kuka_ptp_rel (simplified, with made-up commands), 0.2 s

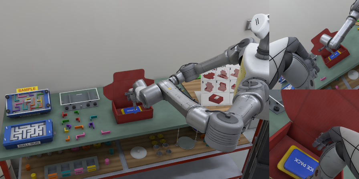R joints 50 17 -59 65 16 -94 109, 738 -145 103, 1 0 -100, 55 -83 0, 82, tips 11 2 134, 25 100 136, 7 100 136, -12 101 131. L joints 73 94 -69 127 116 -32 -20, 558 260 434, 13 -23 -97, -48 84 -26, 0, tips 22 -47 87, 19 -52 134, 7 -47 80, -11 -43 71. Torso joints 919. Base. Camera 295 1310 1274, 23 -79 -57, -96 -29 1

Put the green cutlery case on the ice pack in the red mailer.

R: PTP_REL {A1 -1.46, A2 4.37, A3 1.58, A4 12.80, A5 0.62, A6 -7.70, A7 -0.56}
R: GRIP(81.5)
R: SET_thumb({thumb_x 0.4, thumb_y 1.8, thumb_z 0.0})
R: SET_ring({ring_x 0.0, ring_y -1.6, ring_z 0.0})
L: PTP_REL {A1 0.11, A2 -0.02, A3 0.00, A4 0.07, A5 -0.14, A6 -0.05, A7 0.24}
